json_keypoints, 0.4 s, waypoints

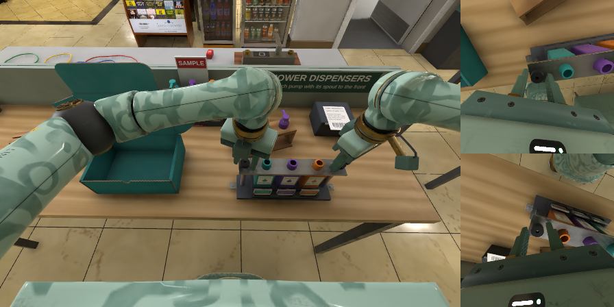R 400 -281 941, 1 0 -100, -49 87 0, 35. L 403 -38 942, 0 0 -100, -40 -92 0, 35. Base. Head 0 55. Camera 142 0 1353, 57 0 -82, 0 -100 0
{"right": {"points": [398.6, -281.9, 1060.8, 413.7, -305.6, 940.9, 386.6, -257.3, 940.7]}, "left": {"points": [402.4, -38.0, 1062.0, 391.7, -62.9, 941.9, 413.5, -12.4, 942.1]}, "base": [0.0, 0.0, 0.000], "head": [0.001, 0.961]}

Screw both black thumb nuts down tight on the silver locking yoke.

{"right": {"points": [398.9, -281.2, 1060.7, 427.5, -284.1, 940.9, 372.5, -277.6, 940.4]}, "left": {"points": [402.9, -36.9, 1061.7, 416.7, -60.9, 941.7, 388.6, -13.6, 941.6]}, "base": [0.0, -0.1, 0.000]}
